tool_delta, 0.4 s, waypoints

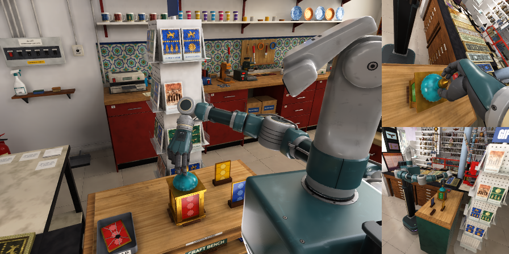R -32 460 684, -1 100 -1, -28 -1 -96, 35, tips 15 22 125, 24 72 126, 6 72 125, -10 40 66, -22 39 59. Base. Camera 1482, -1 40 92, 100 2 0

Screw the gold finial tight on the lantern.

R499501499501501446499t500500500i500500500m500500500r500500500l501499499 B500500500
